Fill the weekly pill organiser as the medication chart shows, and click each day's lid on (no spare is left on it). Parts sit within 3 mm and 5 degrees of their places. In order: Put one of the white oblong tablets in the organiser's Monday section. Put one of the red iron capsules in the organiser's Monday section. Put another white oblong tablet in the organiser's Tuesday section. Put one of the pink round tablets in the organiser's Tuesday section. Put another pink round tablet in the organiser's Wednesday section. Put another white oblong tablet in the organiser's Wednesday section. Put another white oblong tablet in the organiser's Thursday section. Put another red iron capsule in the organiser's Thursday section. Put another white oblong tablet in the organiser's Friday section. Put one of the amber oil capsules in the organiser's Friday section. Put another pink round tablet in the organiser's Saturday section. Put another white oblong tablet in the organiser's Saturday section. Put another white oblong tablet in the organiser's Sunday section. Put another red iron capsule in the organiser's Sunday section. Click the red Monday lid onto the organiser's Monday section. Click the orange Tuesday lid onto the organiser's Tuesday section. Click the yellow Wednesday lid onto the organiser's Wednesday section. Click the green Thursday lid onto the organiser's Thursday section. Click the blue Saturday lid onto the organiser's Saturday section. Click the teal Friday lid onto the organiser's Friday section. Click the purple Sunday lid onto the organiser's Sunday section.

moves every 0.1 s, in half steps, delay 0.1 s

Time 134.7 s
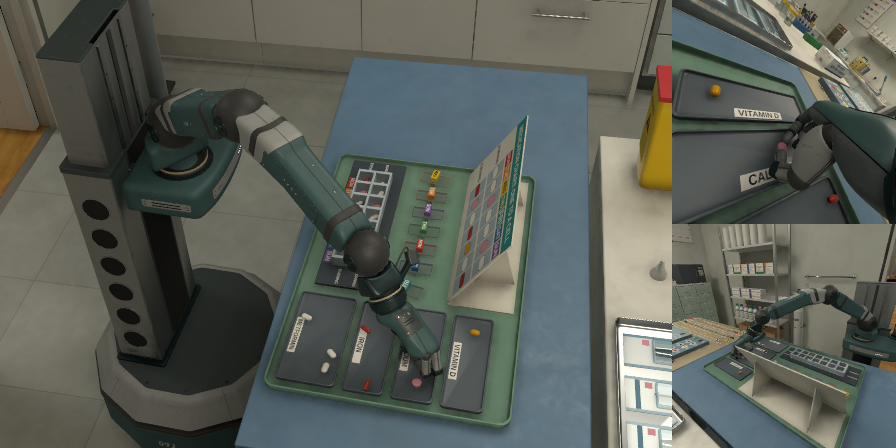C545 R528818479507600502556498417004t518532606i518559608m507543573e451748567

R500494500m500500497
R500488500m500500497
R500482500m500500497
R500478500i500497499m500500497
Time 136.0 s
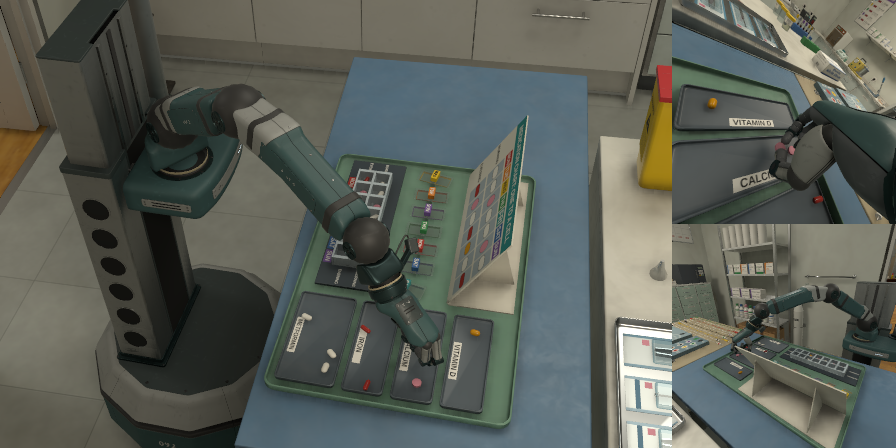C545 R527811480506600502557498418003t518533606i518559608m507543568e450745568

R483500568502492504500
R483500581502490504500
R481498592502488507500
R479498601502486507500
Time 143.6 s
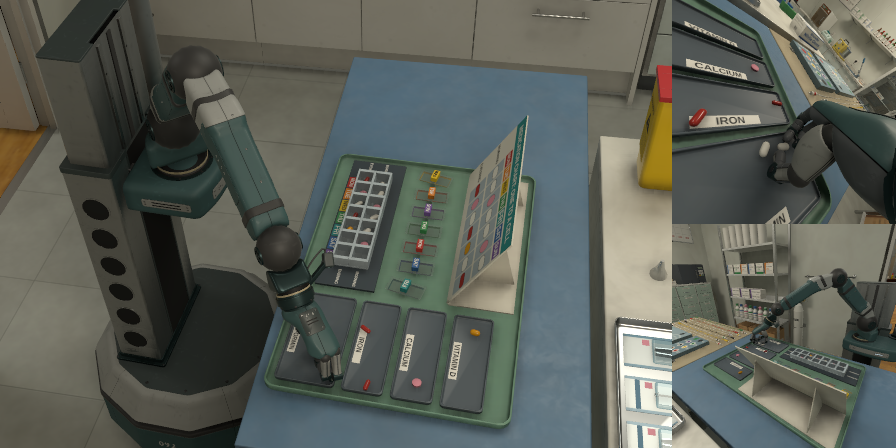C545 R486818478502600499545498411008t518530607i518563608m507544574e432729574

Rt500503500i501495500
Rt500503500i500495500
Rt500500499i500498499
Rt500503498i500496498m500500498
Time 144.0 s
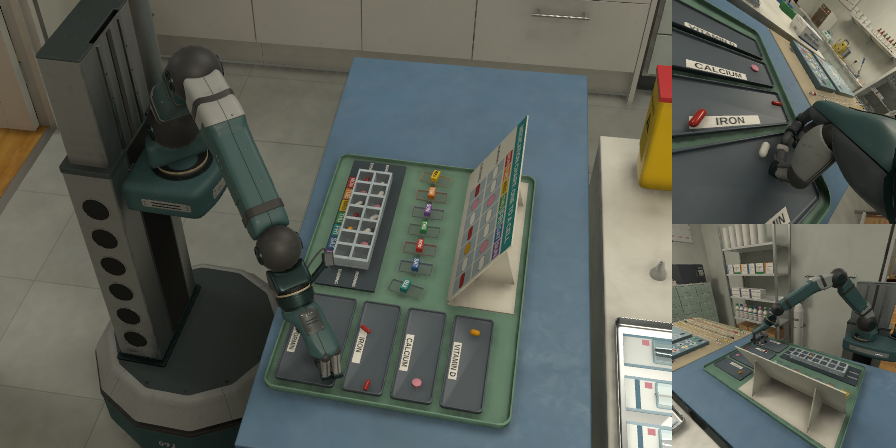C545 R486818478502600499545498411003t518533607i519558608m507544574e432729574

Ri500497498m500500497
Rt500502499i500498499
R500498500m500500497
R500494500m500500497
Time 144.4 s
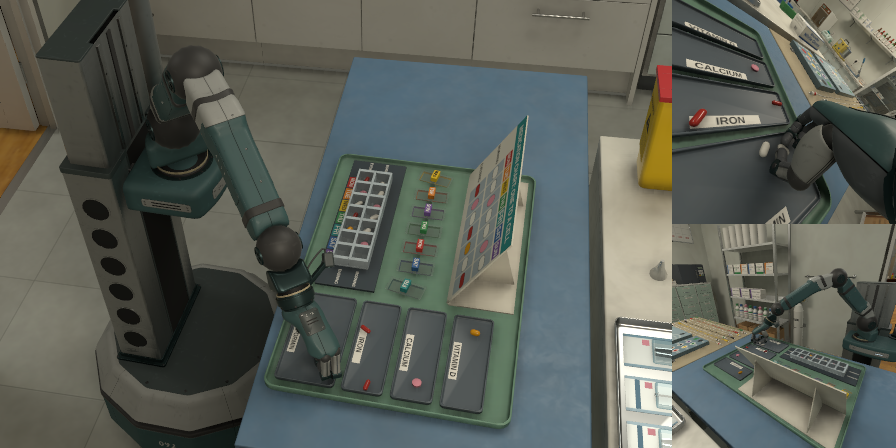C545 R486818478502600499546498411001t518534606i519556607m507544571e432729574

R500488500
R500482500
R500478500
R500474500
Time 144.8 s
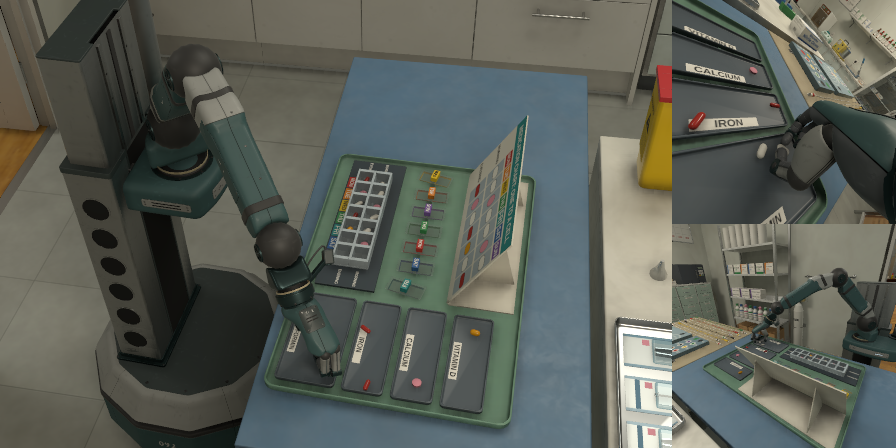C545 R486816478502600499546498411001t518534606i519556607m507544569e431728574

R500474500
R500482500
hold
hold
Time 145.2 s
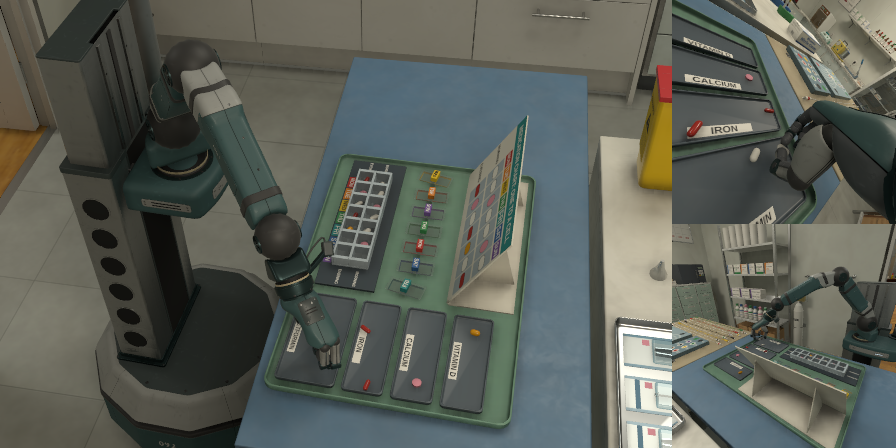C545 R486811478502600499546498411001t518534606i519556607m507544569e431727576

hold
R499500520500498500500
R500500543500496500500
R499498562498494499500
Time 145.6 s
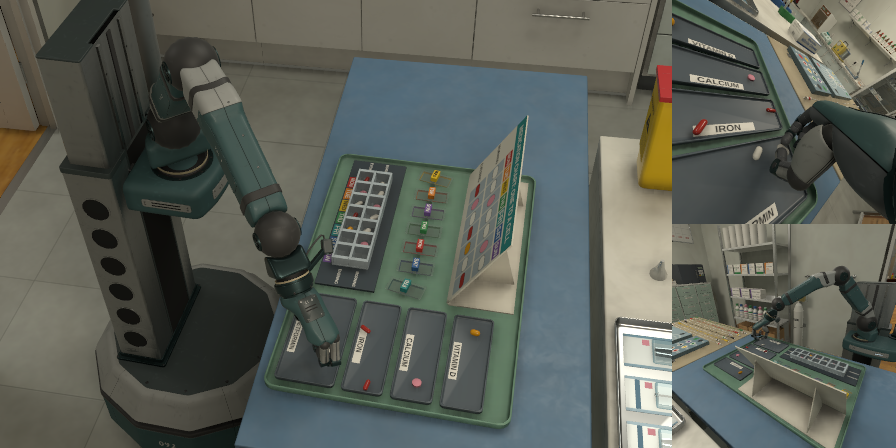C545 R486811481502600499546498411001t518534606i519556607m507544569e430726577

R499498574498494499500
R499498589498492499500
R501496602498490499500
R502496610498488499500
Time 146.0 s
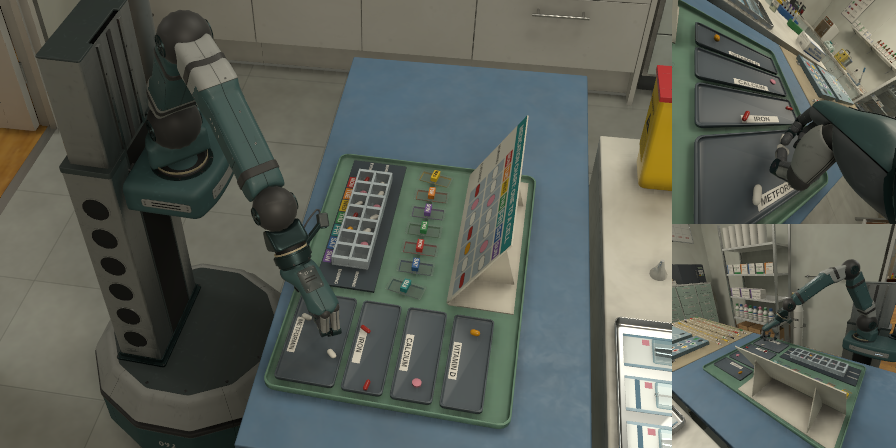C545 R486810500503600496552495414001t518534606i519556607m507544569e425717591

R501498615498486499500
R501498618498486499500t500502499i500497499m500500499
R502496616498484499500
R506498612500484500500t500503499m500500498
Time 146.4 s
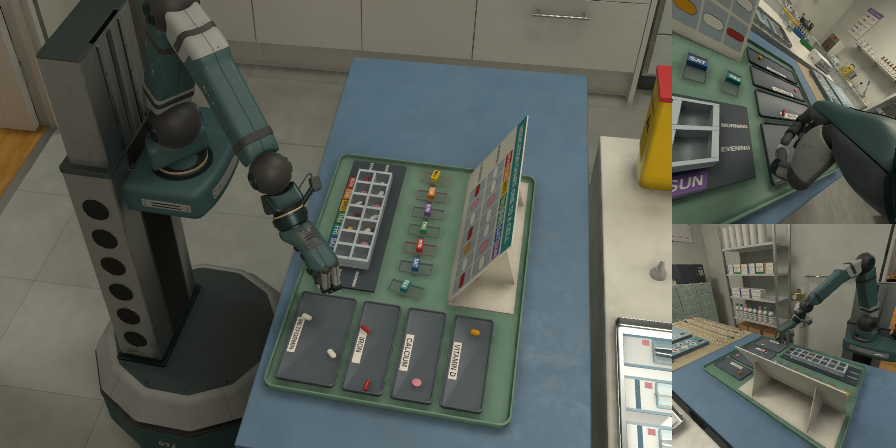C545 R486810521504600495559493419001t518534606i519556608m507544568e420712603

R509498606500484500500i501496498m500500498
R515496595502482501500m500500498
R522494585502482501500m500500498
R533494566505484504500t500504498
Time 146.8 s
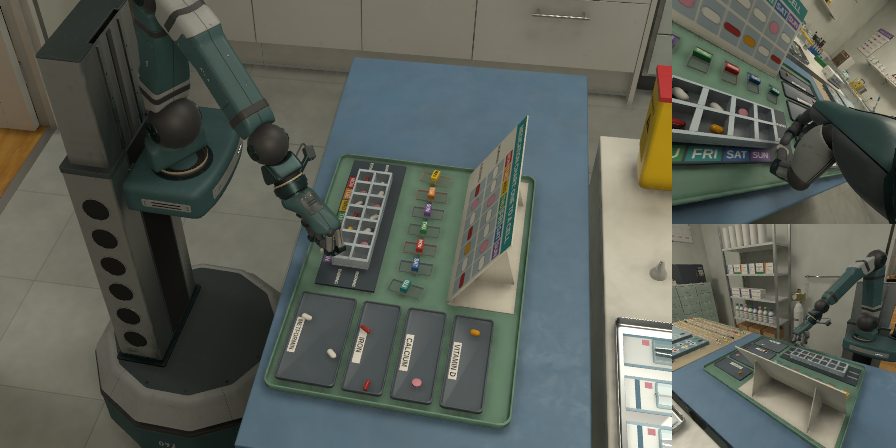C545 R487809542505600494569493428001t518534606i519556608m507544566e413709615

R543494545508486507500
R547500525508488507500
R543508511506492505500
R527514505505496504500t500503499i500497499
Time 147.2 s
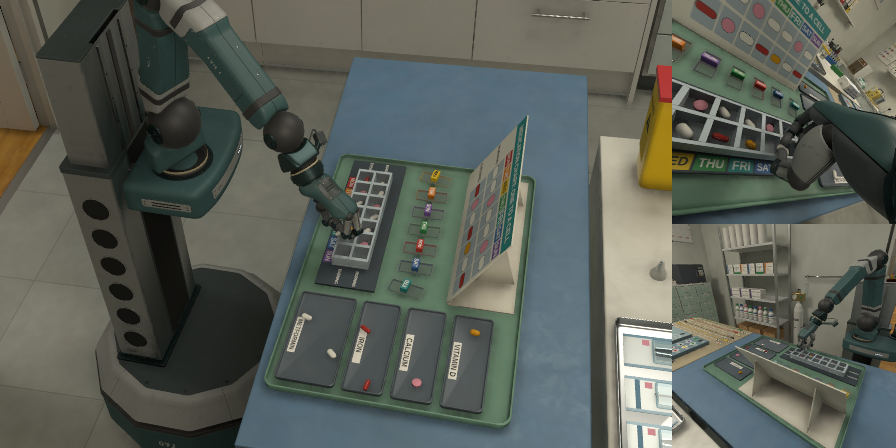C545 R495809550501600499575498434001t518534606i519556608m507544565e413709616

R514516502t500502499m500500501
R506510502m500500502
R502504501
Rm500500502
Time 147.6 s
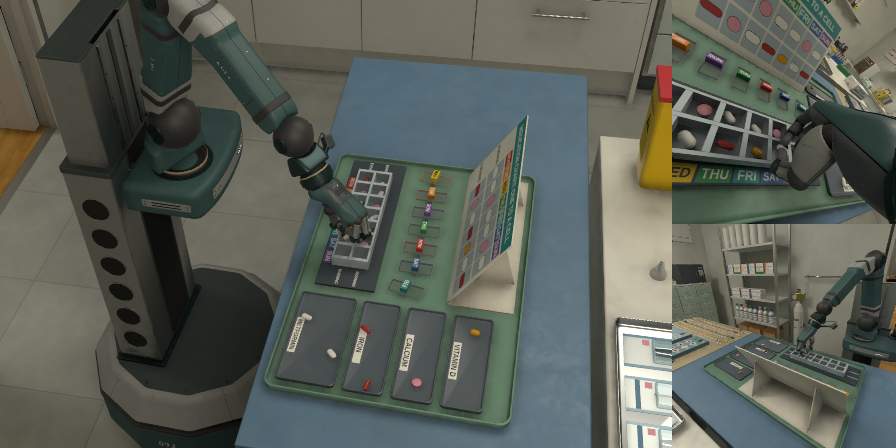C545 R498811551500600500576500435001t517534607i519556608m507544567e417709613

hold
Ri500498499
Rt500501500i500499500
Rt500499500i500501500m500500499
Rt500496501i500503500
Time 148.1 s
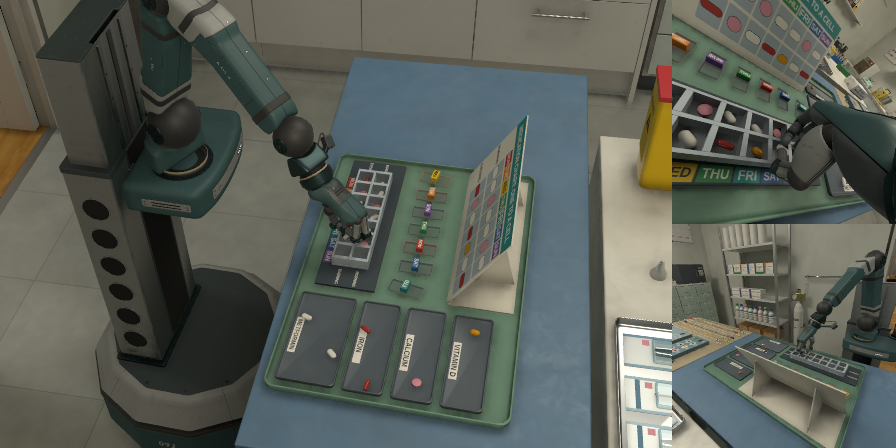C545 R498811551500600500576500435001t517534607i519556608m507544567e417709613

Rt500494501i499506500
Rt500491501i499512500m500500503
Rt500494500m500500505
Rt499497499m499500506
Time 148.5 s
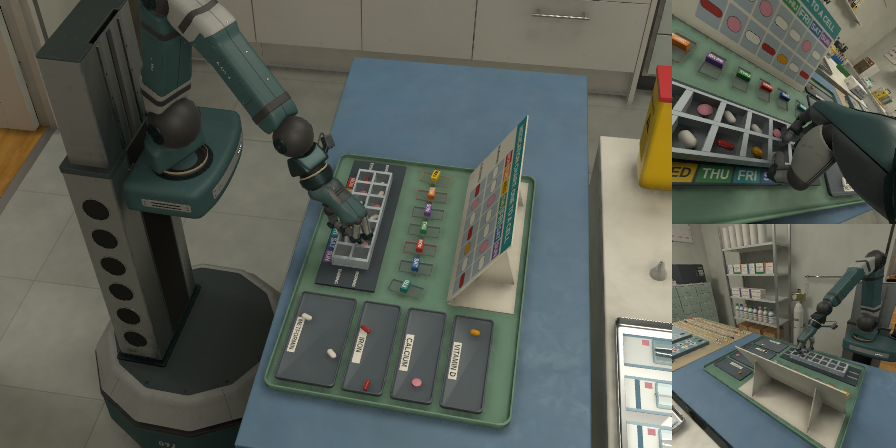C545 R498811551500600500576500435012t517527608i518564608m507544568e417709613

Rt500500499m499500505
hold
hold
hold
R500496500
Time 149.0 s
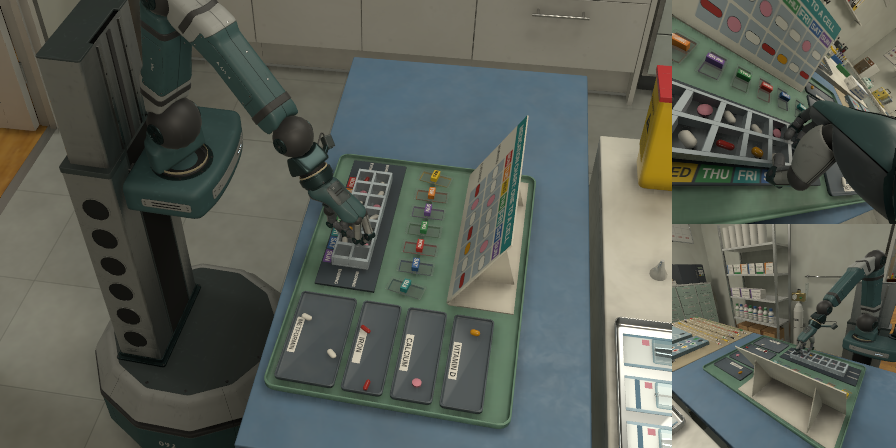C545 R498811551500600500576500435015t517526606i518569608m506544574e417709613

R497486495500502500500
R493476486501506498500
R485480471503514497500
R477490453504520495500
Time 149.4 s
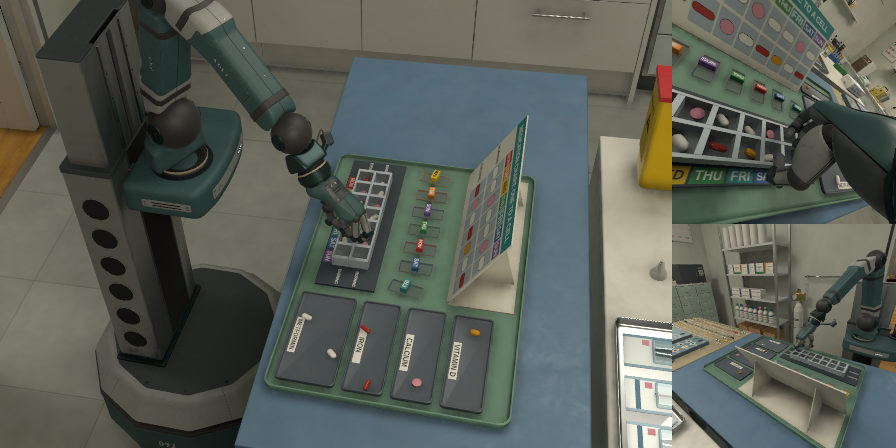C545 R497808549501600501574500433015t517526606i518569608m506544574e416709614

R467500437504526493500
R461506426505532491500
R456510419505534491500
R454510415505536491500
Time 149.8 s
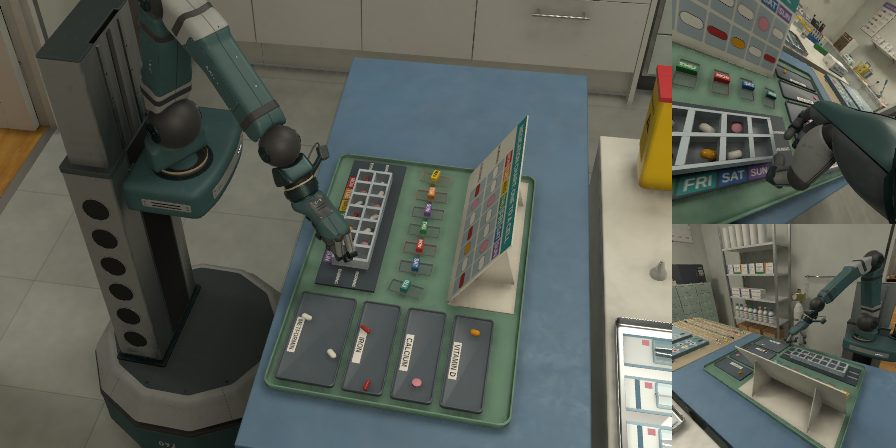C545 R490808536507600504559499419015t517526606i518569608m506544574e416710611

R455510418504534490500
R457510425502530491500
R461508432502526491500
R465508440501524493500
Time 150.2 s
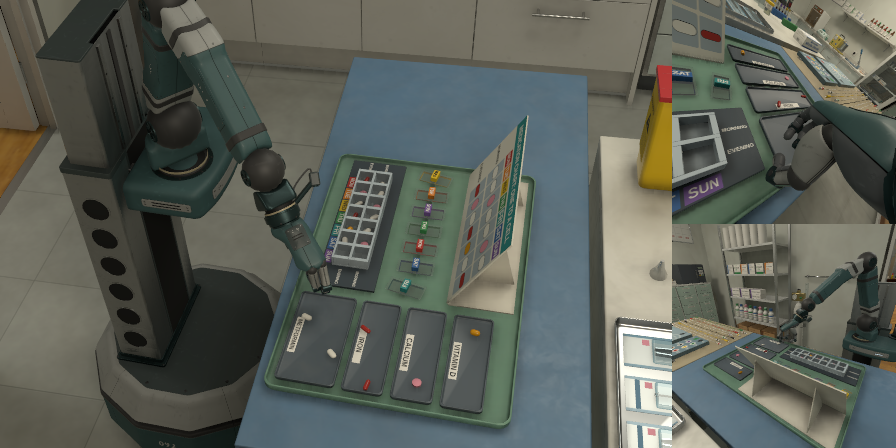C545 R481810518516599505536499407015t517526606i518569608m506544574e419712603

R468506448501520493500
R473506455501516496500
R479504463501512496500
R482504471500510497500
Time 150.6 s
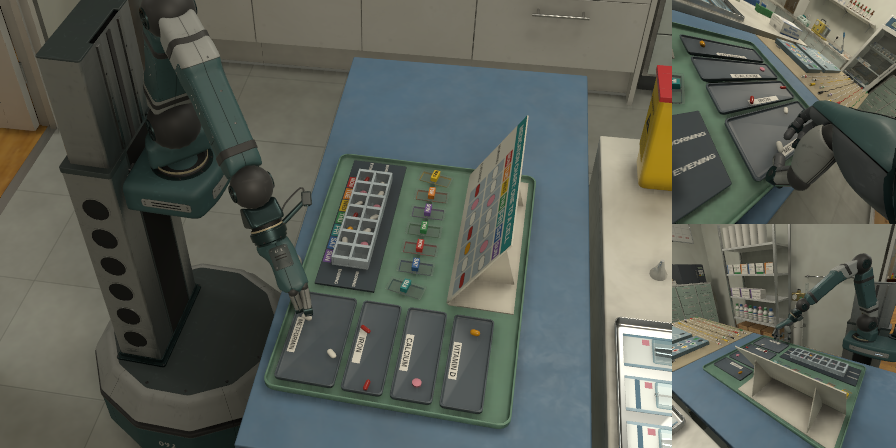C545 R477811509520598504525499403015t517526606i518569608m506544574e419713599

R488500484500506497500
hold
R498500499
hold
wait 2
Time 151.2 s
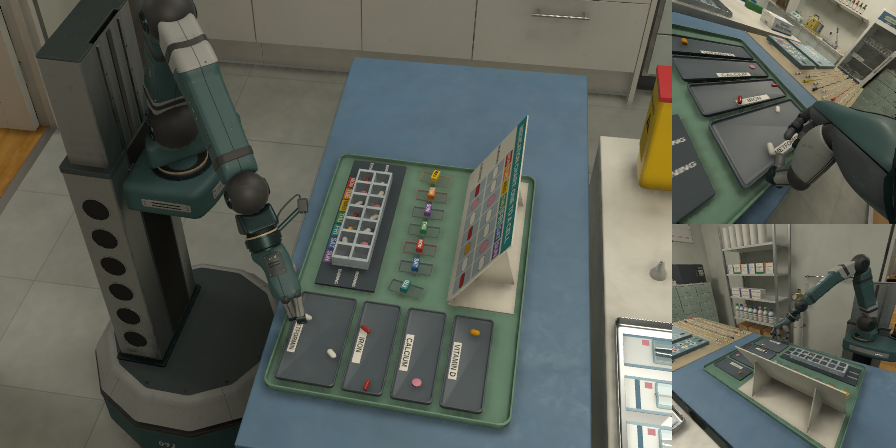C545 R475812506521598503521498402015t517526606i518569608m506544574e419713597

hold
R507510498
R514520496500498500500
R515524495
R511522496500498500500
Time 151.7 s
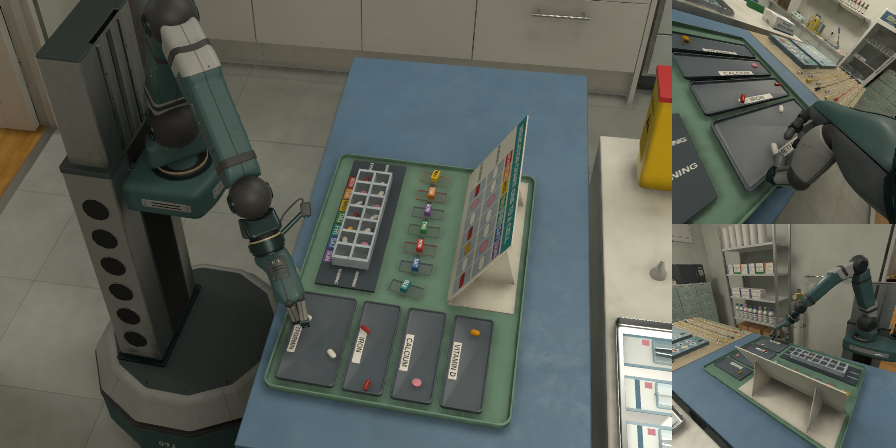C545 R477814506521598503522498403015t517526606i518569608m506544574e420714596

R506520500
R503516500
hold
hold
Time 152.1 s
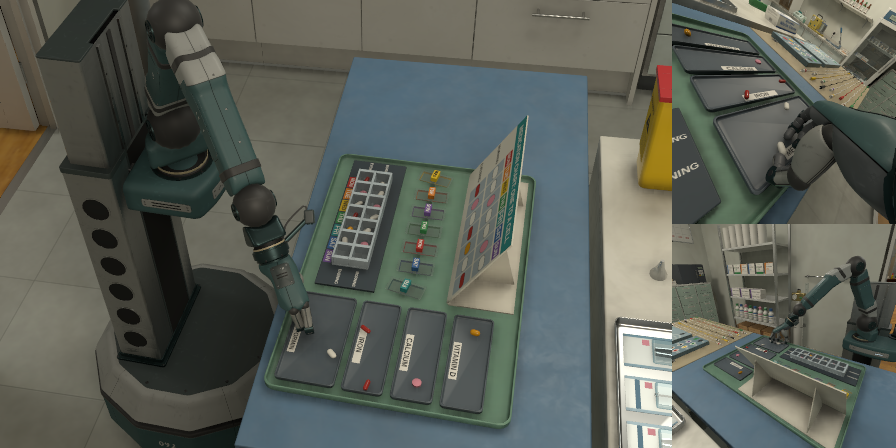C545 R478818505521598504523499403016t517526606i518569608m506544574e422715593

R500502500t500505500i500494500
hold
hold
R500502500i501494500
Ri501494500
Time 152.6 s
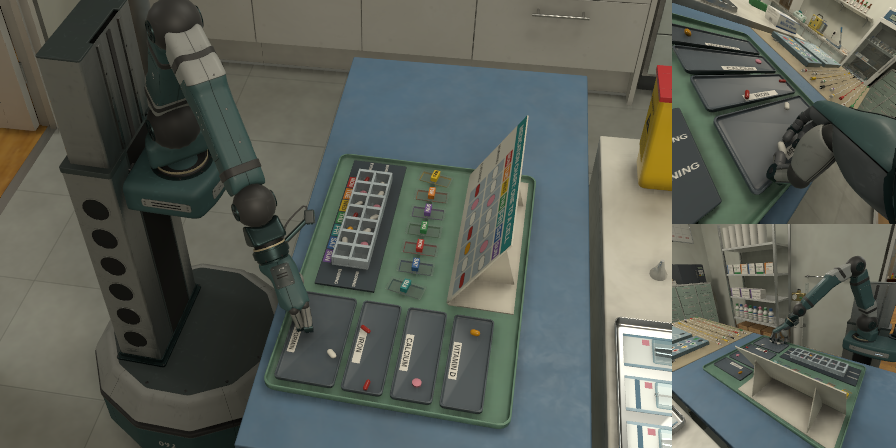C545 R478818506521598504523499403010t518529607i518564608m506544574e422715593

Rt500502500i501494500
Rt500503499i501494499
Rt500500499i500498498
Rt500502498i500497497m500500498
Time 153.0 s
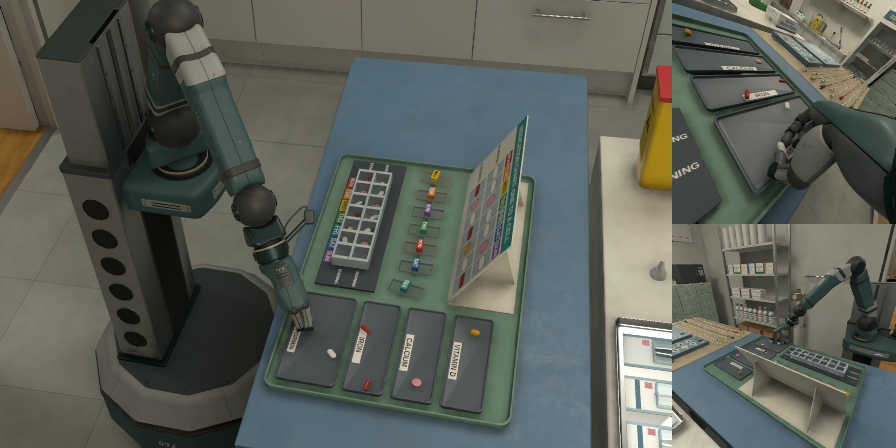C545 R478818506521598504523499403005t518531607i519558609m506544574e422715593

Rt500504499i500496498m500500497
Rt500503499i500497499
Rt500502500i500498500m500500497
R500498500m500500497
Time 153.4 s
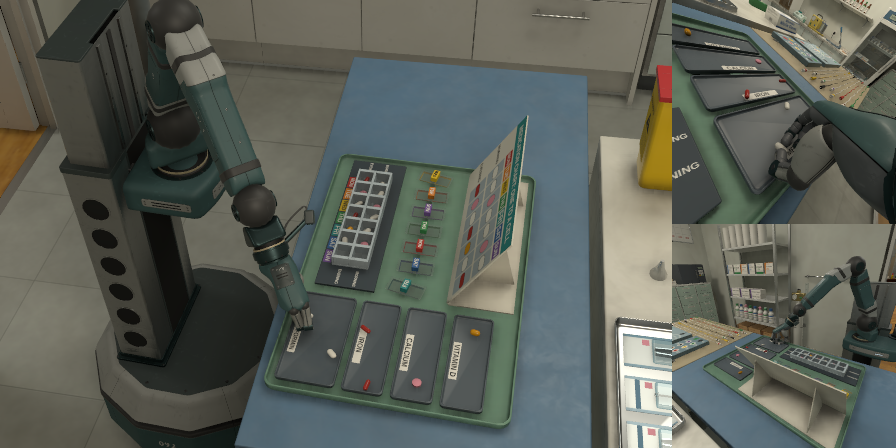C545 R478818506521598504523499403002t518533606i519555607m506544571e422715593

R500494500i500499500m500500497
R501488498
R501482498t500500499
R500480500t500501500i501497499
